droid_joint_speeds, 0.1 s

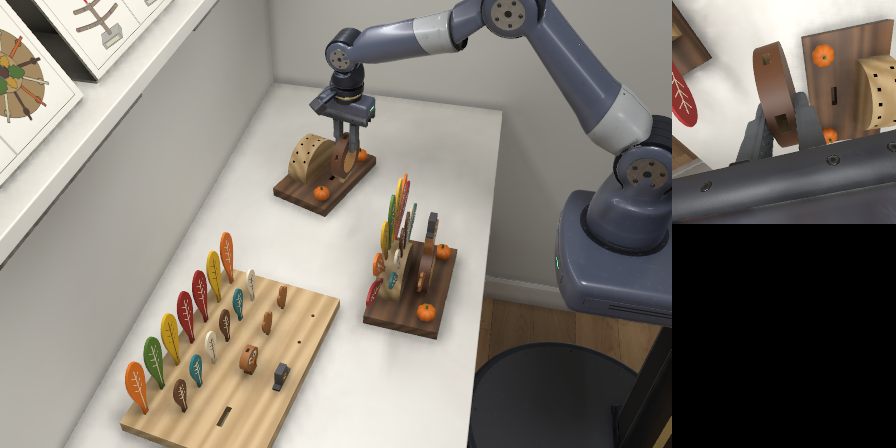R joints 10 55 57 0 68 93, 634 -106 208, 0 0 -100, 97 -23 0, 22. Torso joints 577. Base. Camera 377 1083 1096, 17 -72 -68, -97 -23 0

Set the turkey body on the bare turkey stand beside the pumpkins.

[0.06, 0.09, -0.11, 0.00, 0.02, -0.06, 1.00, -0.001, 0.000, 0.000, 0.00]
